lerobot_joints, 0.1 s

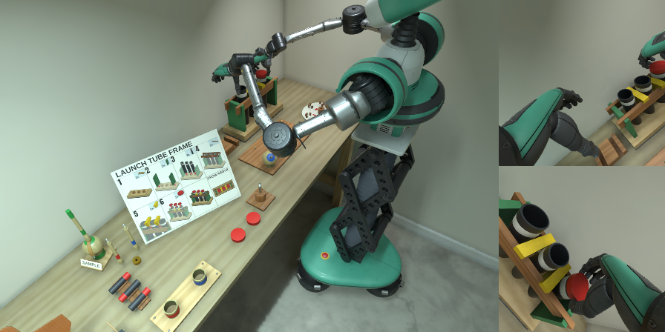R joints 89 24 -101 73 -128 60 -136, 641 -109 244, 10 -30 -95, 97 24 3, 53, tips 16 12 124, 20 81 126, 3 80 126, -12 74 122, -27 76 109. L joints 52 47 -37 101 52 -69 27, 582 196 352, 18 -15 -97, -96 20 -21, 93, tips 15 7 124, 21 -100 125, 4 -101 125, -12 -101 122, -28 -101 104. Torso joints 435. Base. Camera -235 1094 1057, 46 -55 -70, -80 -59 -6
{"right_j1.pos": 89.2, "right_j2.pos": 24.1, "right_j3.pos": -100.6, "right_j4.pos": 73.3, "right_j5.pos": -128.2, "right_j6.pos": 60.3, "right_j7.pos": -135.9, "right_grip.pos": 55, "right_thumb_x.pos": 15.9, "right_thumb_y.pos": 12.4, "right_thumb_z.pos": 124.4, "right_index_x.pos": 20.3, "right_index_y.pos": 81.3, "right_index_z.pos": 125.7, "right_middle_x.pos": 3.5, "right_middle_y.pos": 79.6, "right_middle_z.pos": 125.6, "right_ring_x.pos": -12.5, "right_ring_y.pos": 73.7, "right_ring_z.pos": 121.6, "right_little_x.pos": -27.1, "right_little_y.pos": 75.9, "right_little_z.pos": 109.1, "left_j1.pos": 52.0, "left_j2.pos": 46.5, "left_j3.pos": -37.1, "left_j4.pos": 101.1, "left_j5.pos": 51.6, "left_j6.pos": -68.5, "left_j7.pos": 26.6, "left_grip.pos": 97, "left_thumb_x.pos": 14.7, "left_thumb_y.pos": 7.1, "left_thumb_z.pos": 124.3, "left_index_x.pos": 21.2, "left_index_y.pos": -100.3, "left_index_z.pos": 125.2, "left_middle_x.pos": 3.8, "left_middle_y.pos": -100.9, "left_middle_z.pos": 125.4, "left_ring_x.pos": -12.5, "left_ring_y.pos": -101.3, "left_ring_z.pos": 121.6, "left_little_x.pos": -27.6, "left_little_y.pos": -100.6, "left_little_z.pos": 104.3, "t1.pos": 434.6, "forward.pos": 0.0, "left.pos": 0.0, "turn_left.pos": 0.0}

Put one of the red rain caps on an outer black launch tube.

{"right_j1.pos": 90.2, "right_j2.pos": 24.4, "right_j3.pos": -100.2, "right_j4.pos": 74.4, "right_j5.pos": -127.7, "right_j6.pos": 61.3, "right_j7.pos": -136.0, "right_grip.pos": 64, "right_thumb_x.pos": 15.9, "right_thumb_y.pos": 6.4, "right_thumb_z.pos": 124.4, "right_index_x.pos": 20.3, "right_index_y.pos": 86.3, "right_index_z.pos": 125.7, "right_middle_x.pos": 3.5, "right_middle_y.pos": 85.6, "right_middle_z.pos": 125.6, "right_ring_x.pos": -12.5, "right_ring_y.pos": 80.7, "right_ring_z.pos": 121.6, "right_little_x.pos": -27.1, "right_little_y.pos": 82.9, "right_little_z.pos": 109.1, "left_j1.pos": 52.0, "left_j2.pos": 46.6, "left_j3.pos": -37.1, "left_j4.pos": 101.2, "left_j5.pos": 51.7, "left_j6.pos": -68.5, "left_j7.pos": 26.6, "left_grip.pos": 97, "left_thumb_x.pos": 14.8, "left_thumb_y.pos": 7.0, "left_thumb_z.pos": 124.3, "left_index_x.pos": 21.2, "left_index_y.pos": -101.1, "left_index_z.pos": 125.1, "left_middle_x.pos": 3.9, "left_middle_y.pos": -101.4, "left_middle_z.pos": 125.4, "left_ring_x.pos": -12.4, "left_ring_y.pos": -101.5, "left_ring_z.pos": 121.6, "left_little_x.pos": -27.5, "left_little_y.pos": -100.8, "left_little_z.pos": 104.5, "t1.pos": 434.6, "forward.pos": 0.0, "left.pos": -0.1, "turn_left.pos": 0.0}
